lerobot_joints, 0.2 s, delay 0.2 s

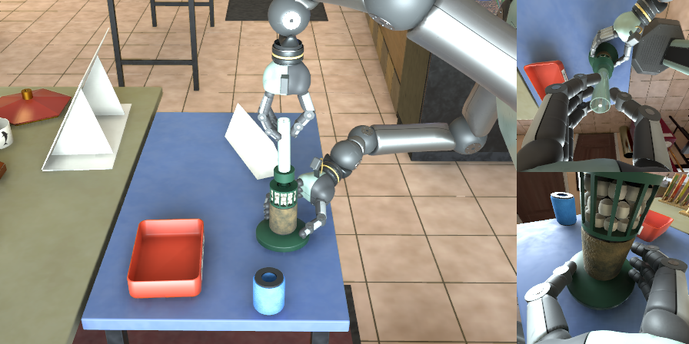R joints 3 21 -18 103 -43 -11 100, 541 0 38, 51 81 -30, 86 -47 19, 81, tips 0 -50 144, 23 49 147, 0 49 147, -23 49 147. L joints 123 6 -113 84 -74 34 167, 548 11 272, 1 0 -100, -100 -2 -1, 21, tips 0 18 144, 23 -12 145, 0 -21 147, -23 -12 145. Torso joints 697. Base. Camera 428 1065 822, 14 -84 -52, -99 -16 0
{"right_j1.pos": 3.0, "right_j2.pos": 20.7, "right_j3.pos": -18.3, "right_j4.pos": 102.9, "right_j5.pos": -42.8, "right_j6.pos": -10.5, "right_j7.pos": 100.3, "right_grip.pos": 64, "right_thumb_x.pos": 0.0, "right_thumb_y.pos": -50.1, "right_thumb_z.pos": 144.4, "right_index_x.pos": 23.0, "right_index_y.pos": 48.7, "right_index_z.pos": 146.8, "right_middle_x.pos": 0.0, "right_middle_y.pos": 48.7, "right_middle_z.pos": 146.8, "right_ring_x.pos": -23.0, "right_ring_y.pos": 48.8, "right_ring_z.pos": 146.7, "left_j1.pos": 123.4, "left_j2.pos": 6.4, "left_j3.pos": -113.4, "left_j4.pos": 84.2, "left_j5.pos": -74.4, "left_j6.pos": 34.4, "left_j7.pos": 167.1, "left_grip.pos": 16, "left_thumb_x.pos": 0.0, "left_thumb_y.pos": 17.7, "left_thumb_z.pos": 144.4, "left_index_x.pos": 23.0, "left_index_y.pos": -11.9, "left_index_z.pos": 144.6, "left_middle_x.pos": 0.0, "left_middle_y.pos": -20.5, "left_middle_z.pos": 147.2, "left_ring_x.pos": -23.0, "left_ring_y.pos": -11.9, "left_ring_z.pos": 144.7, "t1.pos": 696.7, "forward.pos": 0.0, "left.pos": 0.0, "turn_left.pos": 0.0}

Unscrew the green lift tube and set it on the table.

{"right_j1.pos": 2.9, "right_j2.pos": 20.7, "right_j3.pos": -18.6, "right_j4.pos": 102.0, "right_j5.pos": -42.8, "right_j6.pos": -10.7, "right_j7.pos": 99.7, "right_grip.pos": 68, "right_thumb_x.pos": 0.0, "right_thumb_y.pos": -54.4, "right_thumb_z.pos": 144.8, "right_index_x.pos": 23.0, "right_index_y.pos": 49.1, "right_index_z.pos": 146.8, "right_middle_x.pos": 0.0, "right_middle_y.pos": 49.1, "right_middle_z.pos": 146.8, "right_ring_x.pos": -23.0, "right_ring_y.pos": 47.8, "right_ring_z.pos": 147.0, "left_j1.pos": 125.4, "left_j2.pos": 7.9, "left_j3.pos": -117.5, "left_j4.pos": 83.6, "left_j5.pos": -72.2, "left_j6.pos": 36.7, "left_j7.pos": 154.0, "left_grip.pos": 4, "left_thumb_x.pos": 0.0, "left_thumb_y.pos": 10.4, "left_thumb_z.pos": 142.1, "left_index_x.pos": 23.0, "left_index_y.pos": -12.7, "left_index_z.pos": 144.7, "left_middle_x.pos": 0.0, "left_middle_y.pos": -8.4, "left_middle_z.pos": 143.7, "left_ring_x.pos": -23.0, "left_ring_y.pos": -11.6, "left_ring_z.pos": 144.7, "t1.pos": 697.1, "forward.pos": -0.2, "left.pos": 0.1, "turn_left.pos": 0.0}
